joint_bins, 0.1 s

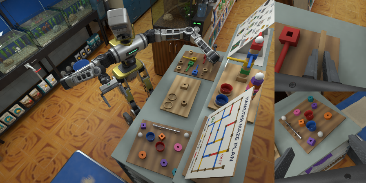R joints 101 85 -72 133 -107 76 48, 434 -320 245, 77 0 -64, 0 -100 0, 110. L joints 90 54 -103 64 -125 109 125, 450 564 66, -35 69 -63, 89 46 0, 11. Torso joints 367. Base. Camera 1071 -462 1010, -60 27 -75, 55 82 -16

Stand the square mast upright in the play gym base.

129 128 127 128 128 128 128 255 133 139 130 152 139 135 140 0 128 128 128 128
